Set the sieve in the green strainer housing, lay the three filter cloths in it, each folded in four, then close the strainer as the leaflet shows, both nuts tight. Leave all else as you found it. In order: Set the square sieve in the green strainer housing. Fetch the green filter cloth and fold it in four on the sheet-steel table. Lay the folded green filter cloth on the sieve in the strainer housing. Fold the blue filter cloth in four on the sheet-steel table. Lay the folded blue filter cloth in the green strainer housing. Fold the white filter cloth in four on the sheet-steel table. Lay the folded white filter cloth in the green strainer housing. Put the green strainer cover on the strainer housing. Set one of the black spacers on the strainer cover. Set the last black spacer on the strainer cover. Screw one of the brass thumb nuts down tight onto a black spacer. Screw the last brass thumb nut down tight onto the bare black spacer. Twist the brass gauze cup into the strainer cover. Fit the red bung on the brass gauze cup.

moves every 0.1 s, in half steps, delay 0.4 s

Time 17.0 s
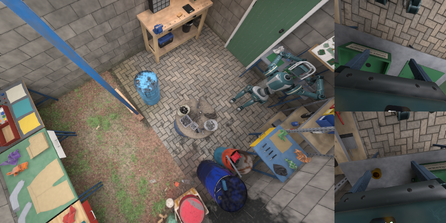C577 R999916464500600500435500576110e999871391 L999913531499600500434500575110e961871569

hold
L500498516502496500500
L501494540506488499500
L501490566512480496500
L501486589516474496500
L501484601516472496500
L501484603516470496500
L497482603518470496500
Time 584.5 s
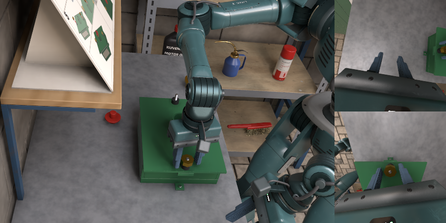C541 R534681412501600499405500469045e532624488 L553671360447585499497500600040e649603334

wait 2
R502500499500500500495
hold
R500500500500500500495
hold
R500500500500500500495
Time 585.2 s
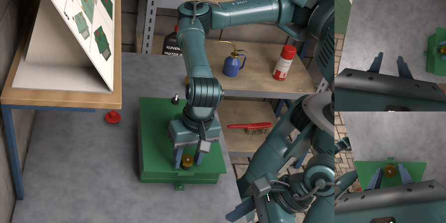C541 R534681412501600499405500467045e532624488 L553671360447585499497500600040e649603334

R500500500
R500500500500500500495
hold
R500500500500500500495
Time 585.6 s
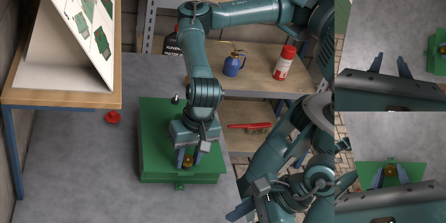C541 R534681412501600499405500467032e532624488 L553671360447585499497500600040e649603334

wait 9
R500500500500506500500
R500500500500514500500
R500500500500520500500
R500500500500522500500
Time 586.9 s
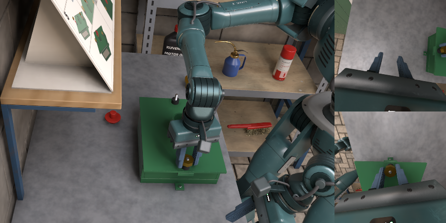C541 R534681412501600499406500467030e532624488 L553671360447585499497500600040e649603334

R500500500500522500500
R500500500500524500505
R500500500500524500500
R500500500500496500500
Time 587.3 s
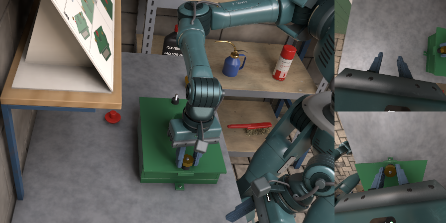C541 R534681412500600499403500477031e532624488 L553671360447585499497500600040e649603334

hold
hold
hold
hold
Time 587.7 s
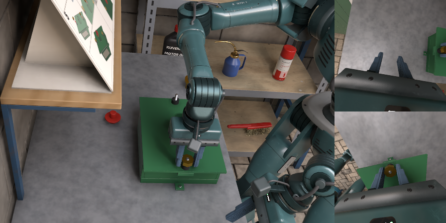C541 R534681412500600499400500491032e532624488 L553671360447585499497500600040e649603334

R500500500500500500514
hold
hold
hold
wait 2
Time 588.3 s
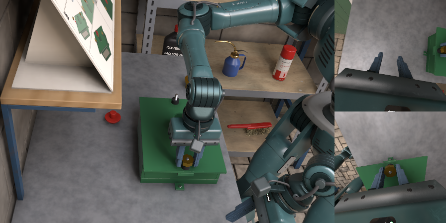C541 R534681412500600499401500486031e532624488 L553671360447585499497500600040e649603334

R500500500500480500500
R500500500500462500500
R500500500500474500500
hold
hold
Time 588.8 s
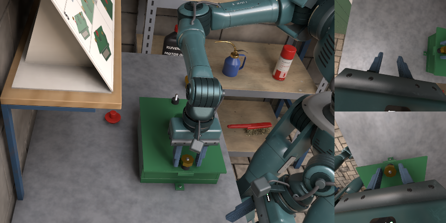C541 R534681412500600499401500486045e532624488 L553671360447585499497500600040e649603334

hold
hold
R500500500500500500460
R500500500500500500460
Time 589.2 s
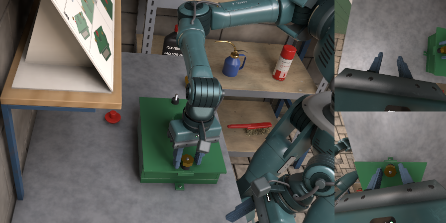C541 R534681412501600499405500469045e532624488 L553671360447585499497500600040e649603334

R500500500500500500460
hold
hold
hold
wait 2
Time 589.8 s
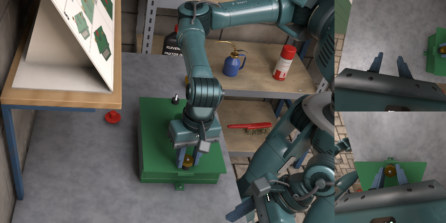C541 R534681412501600499405500469030e532624488 L553671360447585499497500600040e649603334

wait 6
R500500500500506500500
R500500500500514500500
R500500500500522500500
R500500500500522500500
R500500500500516500500
R500500500500512500500
R500500500500510500500
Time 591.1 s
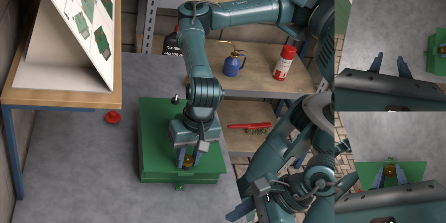C541 R534681412501600499404500471030e532624488 L553671360447585499497500600040e649603334

R500500500500498500500
hold
hold
hold
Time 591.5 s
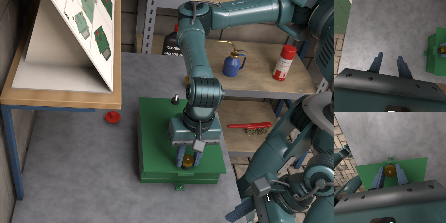C541 R534681412500600499401500483031e532624488 L553671360447585499497500600040e649603334

hold
R500500500500500500515
hold
hold
hold
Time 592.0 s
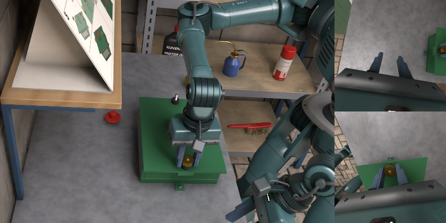C541 R534681412500600499402500482031e532624488 L553671360447585499497500600040e649603334

hold
hold
R500476500500502500506
R498452501501508502500
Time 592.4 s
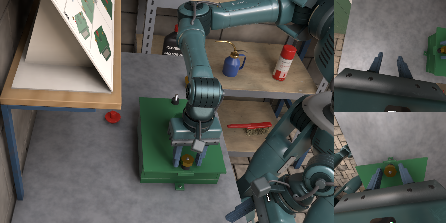C541 R534681412500600499402500482046e532624488 L553671360447585499497500600040e649603334

R491434512500516503500
R481432525496522505500
R470448539495526509500
R461470548493528513500
R458482550490530513500
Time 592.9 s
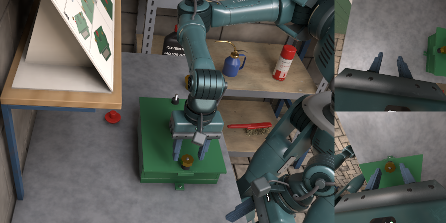C541 R533674413499600499401499487052e532622488 L553671360447585499497500600040e649603334

R459484552490530513500
R462488555491528512500
R466492557491528512500
R472502562490530510500
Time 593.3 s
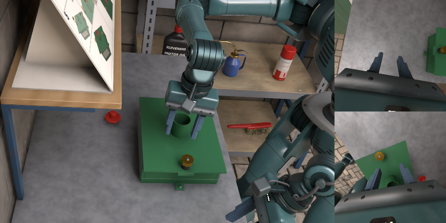C541 R526663422491599494401491507052e530616497 L553671360447585499497500600040e649603334

R478510566489530509500
R480514566489530509500
R482516568489530509500
R481516570489530509500
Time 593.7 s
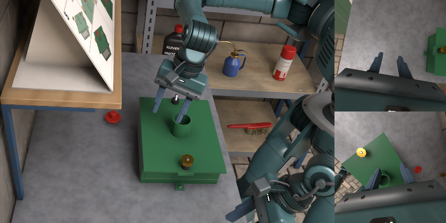C541 R518661434480597490406484531052e530616512 L553671360447585499497500600040e649603333

R481514570489530509500
R482514568489530509500
R482516568489530509500
R480516569489530509500
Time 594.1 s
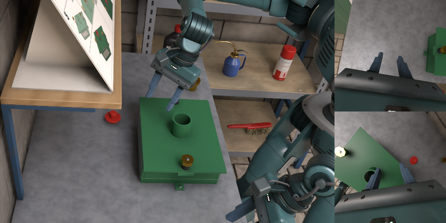C541 R514664447472595488416482550052e534617528 L553671360447585499497500600040e649603333

R479518570489530509500
R470526569489530509500
R460534569486530508500
R454538568485530507500
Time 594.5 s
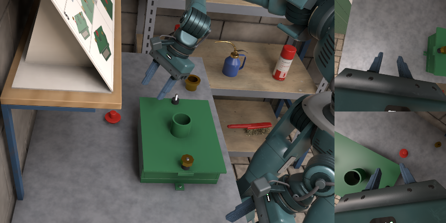C541 R509667465461591487433482572052e541617544 L553671360447585499497500600040e649603333

R453542570485528507500
R450542569486528508500
R450542569486530508500
R446542567485530507500
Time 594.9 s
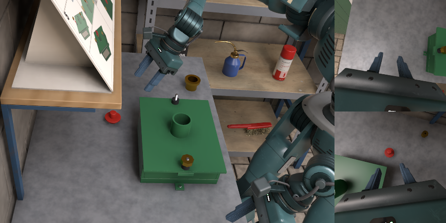C541 R502674480452587488453486587052e550616556 L553671360447585499497500600040e649603333

R441542561487528505500
R428540548491524505500
R416536532495522504500
R412534520498518501500e460524458
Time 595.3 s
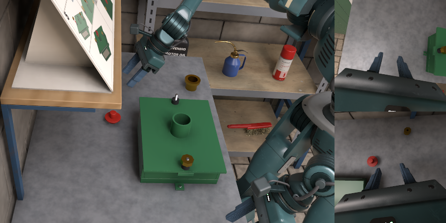C541 R491683495445583490475495597052e556614562 L553670360447585499497500600040e649603333

R411530513500514500500
R414520506501508502500
R424518501
R440510498
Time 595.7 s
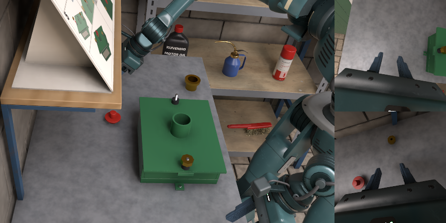C541 R476691505442581494491500600052e554617560 L553670360447585499497500600040e649603334

R458506498500500500500
R478502497
hold
hold
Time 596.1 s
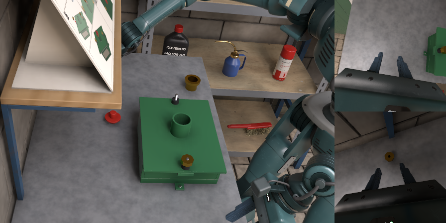C541 R456697507441581499498500600052e545623549 L553671360447585499497500600040e649603334

hold
R499500498
R497502500
R494504499
R492506499
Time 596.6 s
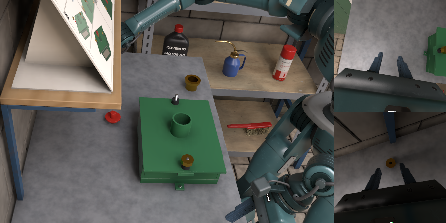C541 R452698507441581499498500600052e543625544 L553671360447585499497500600040e649603334

R490506500
R491506502
R491506502
R492506499
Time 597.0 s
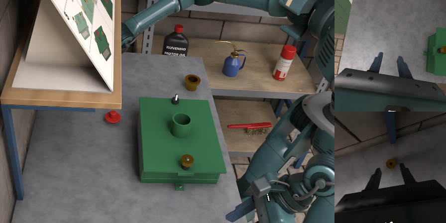C541 R451698506441581499498500600052e543625544 L553671360447585499497500600040e649603334

R490506500
R490508500
R493508501
R494508499
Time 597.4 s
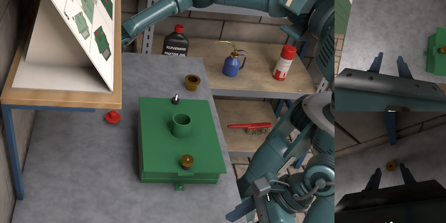C541 R449700507441581499498500600052e542626542 L553670360447585499497500600040e649603334

R496510501
R496510501
R496510501
R497512500
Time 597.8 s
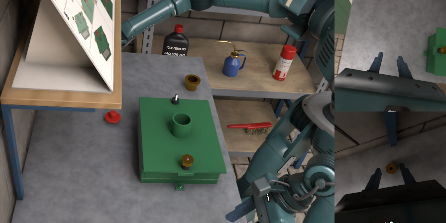C541 R447701507441581499498500600052e541628540 L553671360447585499497500600040e649603334

R499512498
R500508500
R500500500
hold
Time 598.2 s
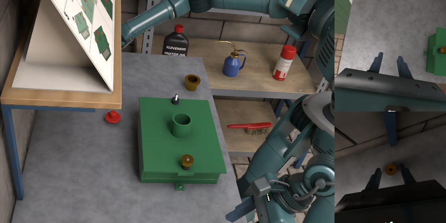C541 R446703507441581499498500600052e540629538 L553671360447585499497500600040e649603334

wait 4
R500500500500500500492
hold
R500500500500500500492
R500500500500500500492
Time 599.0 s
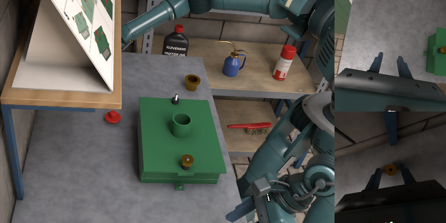C541 R446704507441581499498500600052e540630537 L553671360447585499497500600040e649603334

R500500500500500500492
R500500500500500500492
R500500500500500500492
hold
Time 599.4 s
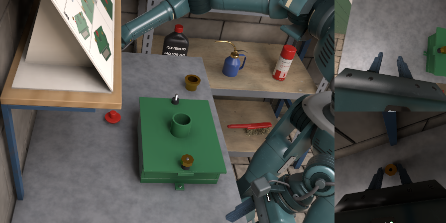C541 R446704507441581499498500600040e540630537 L553671360447585499497500600040e649603334

R500500500500500500492
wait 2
R516484501
R534470501500498500500
R556466504500494500500
R575470508500488500500
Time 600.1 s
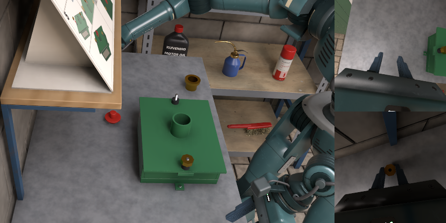C541 R446704507441581499498500600029e540630537 L553671360447585499497500600040e649603334

R583472506500484500500
R584474503500482500500
R582474497500478500500
R576472494500474497500
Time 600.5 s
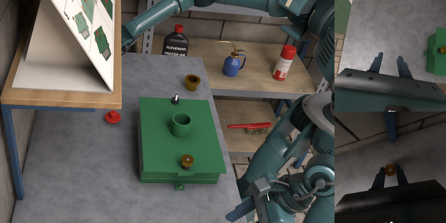C541 R451700507441581498497500600029e544625545 L553671360447585499497500600040e649603334

R570470489500470497500
R566470487500468500500
R563470486500468500500
R562470485500468500500
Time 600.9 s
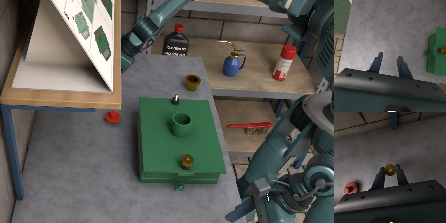C541 R472693508441580490482500598029e554617559 L553671360447585499497500600040e649603334

R558470480500468500500
R554472475499470498500
R549472469499470498500
R545474463500468500500
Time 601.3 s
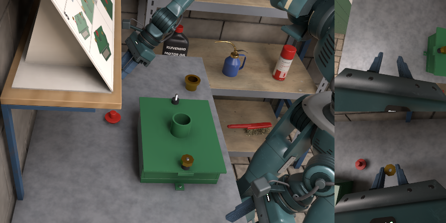C541 R487686505446581477460499592029e563610567 L553671360447585499497500600040e649603334

R542476460500468500500
R541474458500470500500
R541474458500470500500
R541474458500468500500
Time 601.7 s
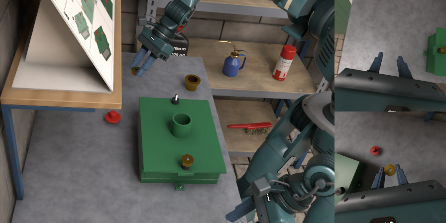C541 R499680500453581465439500580029e569605571 L553671360447585499497500600040e649603334

R541474458500468500500
R541476458500470500500
R543482451500470500500
R543490444500470500500
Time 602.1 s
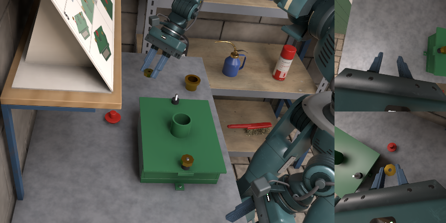C541 R507675492461581456424500565029e571603572 L553671360447585499497500600040e649603334

R539500436499472498500
R535508437499476498500
R527510451500482500500
R519506465498488501500
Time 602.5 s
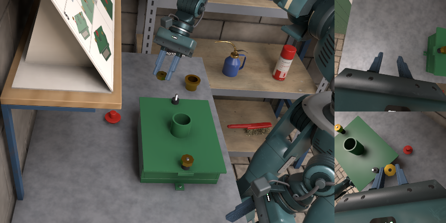C541 R518669481475581447410499543029e569604571 L553670360447585499497500600040e649603334

R509502483498494501500
R502500496500498500500
R500500500
hold
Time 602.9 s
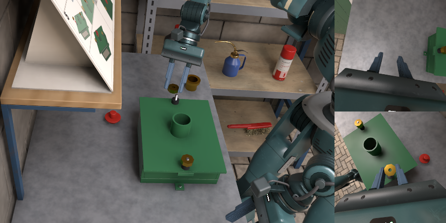C541 R526670468485581444403500525029e562609567 L553671360447585499497500600040e649603334

hold
R501500504
R502502509
R503502510
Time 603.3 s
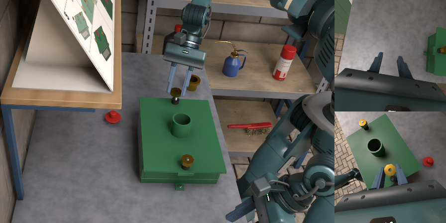C541 R527670466487581443403500522029e561610566 L553671360447585499497500600040e649603334

R503500510
R503500510
R504502512
R504502512
R503502510
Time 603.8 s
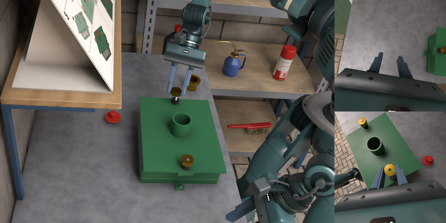C541 R527671467487581443403500522029e562610567 L553671360447585499497500600040e649603334

R503504510
R503506510
R502506509
R501506504
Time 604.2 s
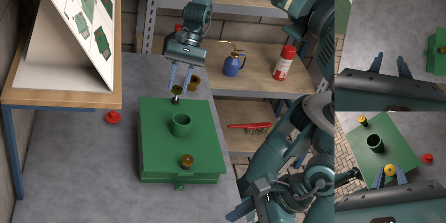C541 R528671470487581443403500523029e564608568 L553671360447585499497500600040e649603334

R500506500
R500506500
R500506500
R500506500
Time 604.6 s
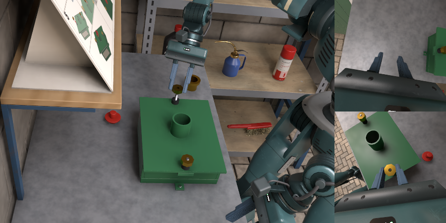C541 R528672472487581443403500523029e565607569 L553671360447585499497500600040e649603334

R500506500
R500506500
R500506500
R500508500
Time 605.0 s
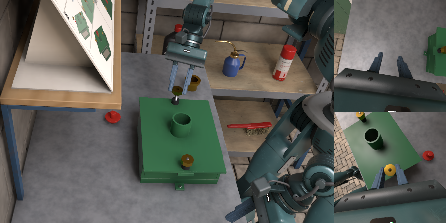C541 R528673472487581443403500523029e565607569 L553671360447585499497500600040e649603334

R500510500
R500508500
R500508500
R500508500
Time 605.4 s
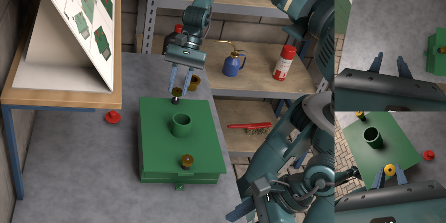C541 R528675472487581443403500522029e565607569 L553671360447585499497500600040e649603334

R500506500
R500500500
hold
hold
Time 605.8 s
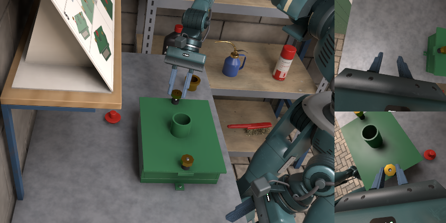C541 R529677472487581443403500522029e564608568 L553671360447585499497500600040e649603334

hold
hold
hold
R500500500500500500515
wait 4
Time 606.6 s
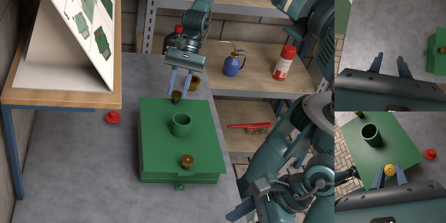C541 R529677472487581443403500523029e564608568 L553671360447585499497500600040e649603334

hold
R500500500506500498500
R500502500512500499500
R500502500518500496500
R500502503522500496500
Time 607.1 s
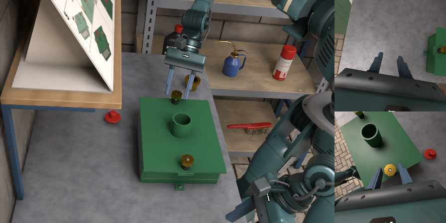C541 R529677472487581443403500523044e564608568 L553671360447585499497500600040e649603334

R500502503523500494500
R501502502523500494500
R501502502523500494500
R500502503523500494500
